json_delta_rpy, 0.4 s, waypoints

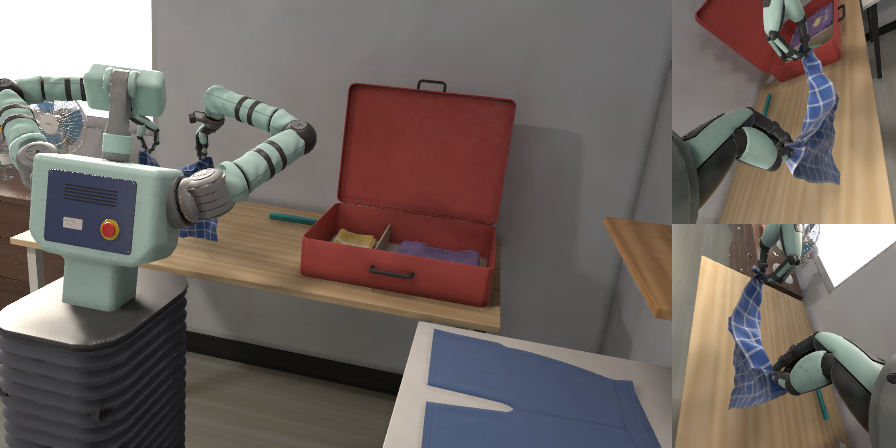R 464 -31 332, -7 -6 -100, 71 70 -9, 0, tips 14 37 102, 18 48 105, 3 48 104. L 464 158 330, -6 6 -100, -70 71 8, 0, tips 11 -39 101, 18 -45 104, 4 -43 103. Base. Camera -1209 -843 748, 93 21 -31, 25 -96 8

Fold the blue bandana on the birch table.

{"right": {"position": {"x": 0.4, "y": -1.7, "z": -0.1}, "rotation": {"roll": 0.2, "pitch": 0.0, "yaw": 0.0}, "thumb": {"thumb_x": 2.2, "thumb_y": 21.0, "thumb_z": -11.4}, "index": {"index_x": -1.7, "index_y": -18.6, "index_z": -8.9}, "middle": {"middle_x": 0.9, "middle_y": -7.0, "middle_z": -3.5}}, "left": {"position": {"x": 0.3, "y": -1.7, "z": 0.1}, "rotation": {"roll": 0.2, "pitch": 0.0, "yaw": 0.0}, "thumb": {"thumb_x": 4.7, "thumb_y": -19.3, "thumb_z": -10.9}, "index": {"index_x": -1.6, "index_y": 15.5, "index_z": -7.9}, "middle": {"middle_x": -0.6, "middle_y": 3.7, "middle_z": -1.9}}, "base": {"forward": 1.0, "left": 66.2, "turn_left": 0.0}}
